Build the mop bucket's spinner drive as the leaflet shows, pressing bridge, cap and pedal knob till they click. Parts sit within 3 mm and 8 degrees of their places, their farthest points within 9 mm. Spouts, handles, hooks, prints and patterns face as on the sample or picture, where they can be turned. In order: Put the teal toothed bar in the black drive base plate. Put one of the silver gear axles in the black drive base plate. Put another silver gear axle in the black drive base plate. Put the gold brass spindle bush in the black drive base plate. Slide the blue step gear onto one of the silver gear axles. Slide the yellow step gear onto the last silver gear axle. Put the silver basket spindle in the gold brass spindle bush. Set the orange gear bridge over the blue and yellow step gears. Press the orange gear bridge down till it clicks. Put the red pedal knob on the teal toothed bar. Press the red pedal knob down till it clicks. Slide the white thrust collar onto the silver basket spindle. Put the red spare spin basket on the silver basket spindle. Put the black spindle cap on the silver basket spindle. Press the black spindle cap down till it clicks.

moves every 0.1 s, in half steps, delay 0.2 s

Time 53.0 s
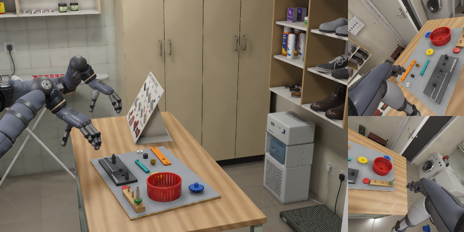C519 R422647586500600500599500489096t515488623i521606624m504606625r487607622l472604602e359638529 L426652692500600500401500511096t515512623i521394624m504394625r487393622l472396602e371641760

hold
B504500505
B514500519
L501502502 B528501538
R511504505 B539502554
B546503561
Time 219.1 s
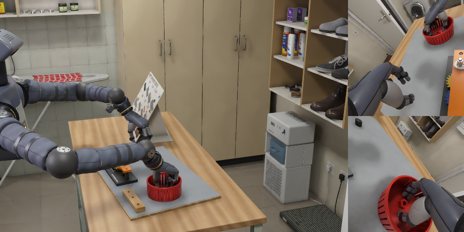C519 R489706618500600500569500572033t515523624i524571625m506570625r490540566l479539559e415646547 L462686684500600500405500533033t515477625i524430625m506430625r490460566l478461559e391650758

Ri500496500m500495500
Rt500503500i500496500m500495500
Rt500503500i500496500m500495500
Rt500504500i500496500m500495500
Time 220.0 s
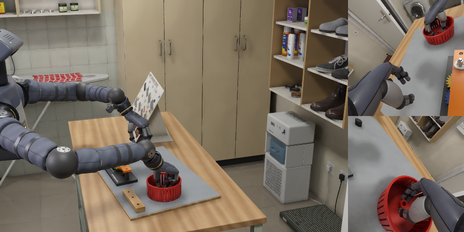C519 R489706618500600500569500572020t515527624i524562626m506562625r490540566l479539559e415646547 L462686684500600500405500533033t515477625i524430625m506430625r490460566l478461559e391650758

Rt501509498
Rt501510497i500496498r500500497l501501497
Rt501512497i499495498m500494497r500500497
Rl500500498
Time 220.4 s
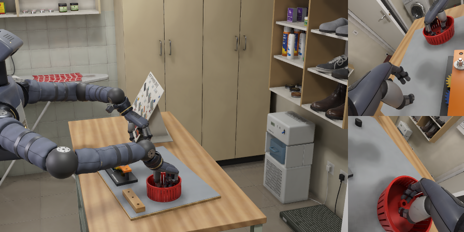C519 R489706618500600500569500572017t516529624i524562625m506561626r490540562l479540556e415646547 L462686684500600500405500533033t515477625i524430625m506430625r490460566l478461559e391650758

R500496502t501513496i499494498m499493497r500500497l500500498
R500482502l500500498
R498462504t501513496i499493498r500501497l500501498e500476496
R487444509500498500500m500494498l500501498
R472436520500494500500t501514496i499492498
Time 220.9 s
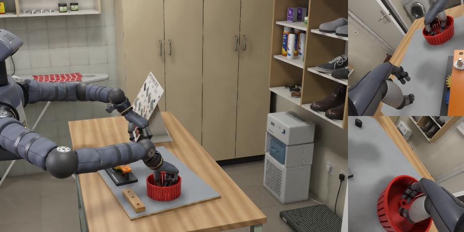C519 R489704618500600500569500572015t516531624i524562625m506559625r490540559l479540553e415644546 L462686684500600500405500533033t515477625i524430625m506430625r490460566l478461559e391650758

R451440538500490500500t501515495i499491497m500493497r500501499l500501499
R434446553500488500500t501516495l500501499
R423452562500486500500r500501499
R421454564500484500500r499501499
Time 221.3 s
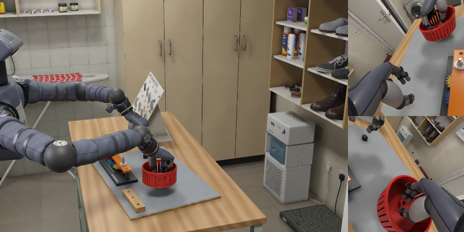C519 R482691624501600500565500576014t515531624i524562625m506559625r490541557l478541551e414639544 L462686684500600500405500533033t515477625i524430625m506430625r490460566l478461559e391650758

R421454564500484500500
R421456564500484502500e513476513
R421456564500484502500
R423460562500484500500
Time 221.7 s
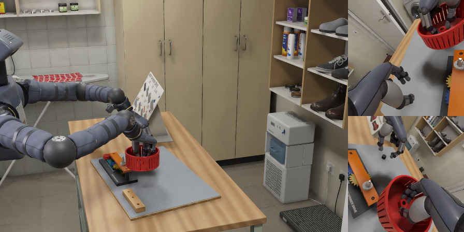C519 R464681638501600500556499583014t515531624i524562625m506559625r490542556l478542551e416634546 L462686684500600500405500533033t515477625i524430625m506430625r490460566l478461559e391650758

R436484551500488500500
R455510537500492502500
R477528518
R492534505502498500500
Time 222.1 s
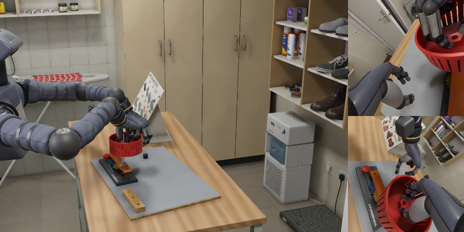C519 R449676650501600500548500588014t515531624i524562625m506559625r490542556l478542551e419633551 L462686685500600500405501533033t515477625i524430625m506430625r490460566l478461559e391650758

R498524500
hold
hold
hold
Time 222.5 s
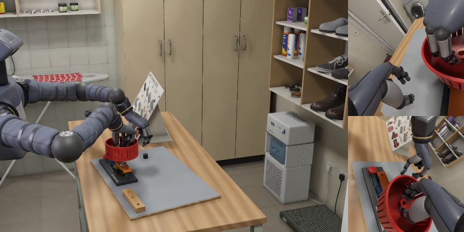C519 R447681651501600500546499589014t515531624i524562625m506559625r490542556l478542551e419635551 L462686684500600500405500533033t515477625i524430625m506430625r490460566l478461559e391650758

hold
hold
R500502498502508498500
R500504498502516498500
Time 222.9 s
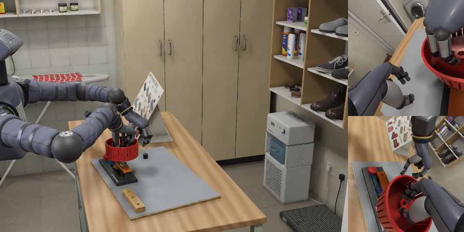C519 R448681651501600501547499588014t515531624i524562625m506559625r490542556l478542551e419635551 L462686684500600500405500533033t515477625i524430625m506430625r490460566l478461559e391650758

R500510498502514498500
R500512498502510498500
R500508500
Rt503515496i498491498m500493497r500501500
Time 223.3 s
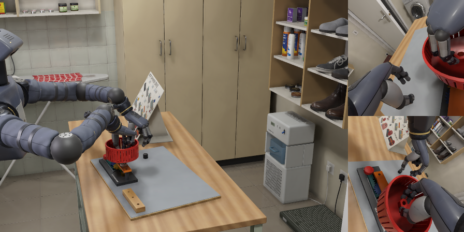C519 R448683651502600502555497584014t515531624i524562625m506559625r490542556l478542551e418636550 L462686684500600500405500533033t515477625i524430625m506430625r490460566l478461559e391650758

hold
hold
R500504500e500496500
R500510498e500494500
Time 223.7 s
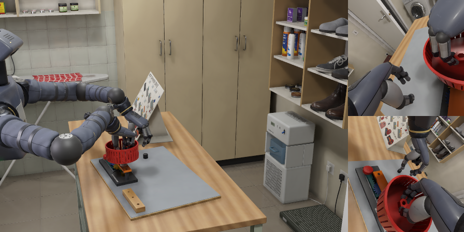C519 R448684651502600502555497583014t516531624i524562626m506558625r490543556l478542551e419637550 L462686684500600500405500533033t515477625i524430625m506430625r490460566l478461559e391650758

R500510500
R500508500i498490496
R500504500
hold
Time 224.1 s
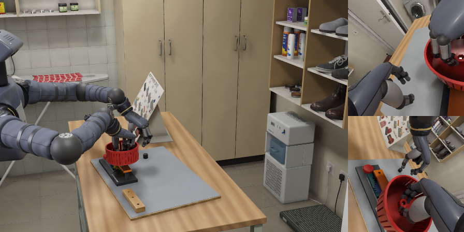C519 R448686651502600502555497583014t516531624i524562626m506558625r490543556l478542551e419636550 L462686684500600500405500533033t515477625i524430625m506430625r490460566l478461559e391650758

hold
R500508500
R500514500
R500516500
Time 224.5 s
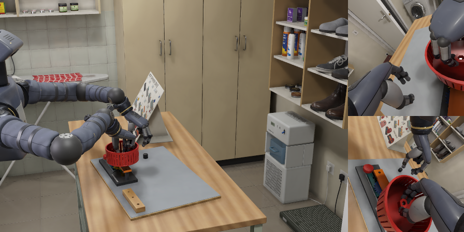C519 R448687651502600502555497583014t516531624i524562625m506558625r490543556l478542551e419637550 L462686684500600500405501533033t515477625i524430625m506430625r490460566l478461559e391650758

R502514500
R500510500
hold
hold
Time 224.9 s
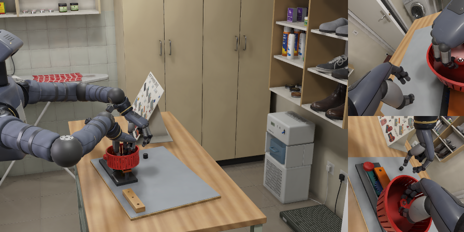C519 R448690651502600502555497583014t516531624i524562625m506558625r490543556l478542551e419638550 L462686684500600500405500533033t515477625i524430625m506430625r490460566l478461559e391650758

hold
Rt500508498i499495499m500497499
Rt499500500i500499500m500499500
Rt500498500i500501500m500502500
R500500500t500497500i500503500m500503500
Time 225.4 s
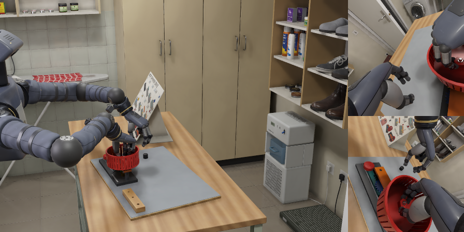C519 R448690651502600502555497583015t516530624i524562625m506558625r490543556l478542551e418638550 L462686684500600500405500533033t515477625i524430625m506430625r490460566l478461559e391650758

Rt501497500i500504500m500504500
Rt500495500i500506500m500509500r500499502l500499501
Rt500497500m500508500r500500504l500500503
Rr500499504l500499503
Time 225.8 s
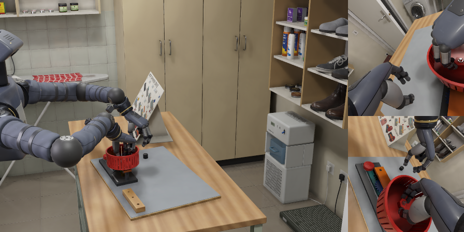C519 R448690651502600502555497583022t516527624i524566625m506562625r490543556l478542551e419638550 L462686684500600500405500533033t515477625i524430625m506430625r490460566l478461559e391650758

Rr500498506l501498506
Rm500501500r500498505
Rr500499504l500500503
Rr500500502l500500502
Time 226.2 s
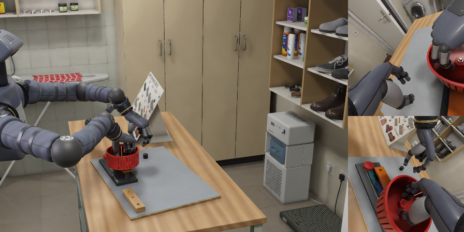C519 R448690651502600502555497583030t515524624i524569625m506569625r490540563l478539557e419638550 L462686684500600500405500533033t515477625i524430625m506430625r490460566l478461559e391650758

Rr500500502
hold
hold
R500480500l501500501 L501506510t500501500i499498500m501498500
R502460500 L506516521
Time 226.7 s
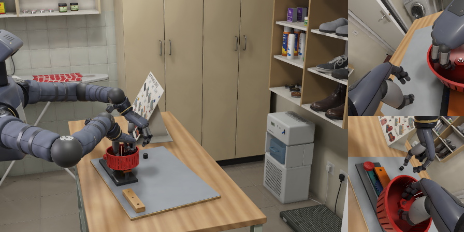C519 R448690651502600502555497583030t515524624i524569625m506570625r490540566l478539559e419638550 L462686684500600500405500533033t515477625i524430625m506430625r490460566l478461559e391650758

R510436497 L513530537
R523424490 L516542549t500501500
R550434476498502502500 L520548558
R575458462 L518546554
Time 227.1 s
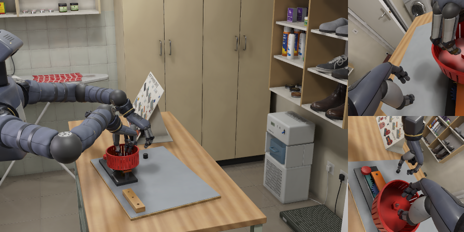C519 R451677650502600502555497583030t515524624i524569625m506570625r490540566l479539560e418633550 L464692692500600500405500533035t515478625i523428625m507428625r490460566l478461559e388653761

R590486455 L513538535
R594508453498500502500e502504502 L507528515
R590530455e505510508 L502514504502500500500
R579550460498502500500e507518511 L500504502
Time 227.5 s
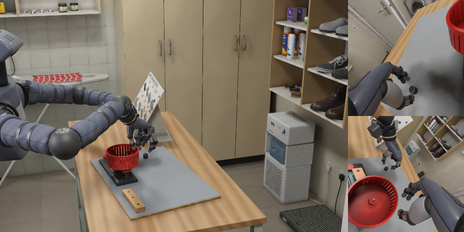C519 R469673641501600501556499583030t515524624i524569625m506570625r490540566l479539560e418632550 L467700700500600499405500533036t515478625i523428625m507428625r490460566l478461559e385656763

R554574474
R527586488 L500498500
R508576495
R502552498
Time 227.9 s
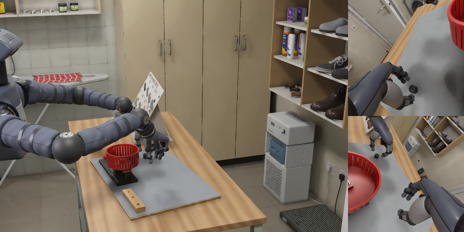C519 R481688635500600500556500583030t515524624i524569625m506570625r490540566l479539560e419638552 L467701700500600500406500533036t515478625i523428625m507428625r490460566l478461559e385656763

R498526500500500500500
hold
hold
R500498500
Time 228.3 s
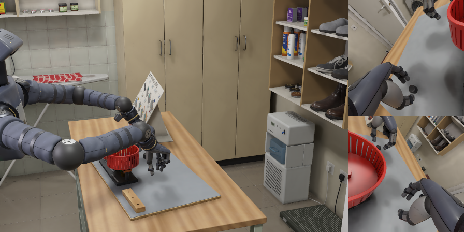C519 R481695635500600500556500583030t515524624i524569625m506570625r490540566l479539560e419642552 L467701700500600500406500533036t515478625i523428625m507428625r490460566l478461559e385656763

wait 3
L500512500
L498524498
L498528498
L500524500498502500500
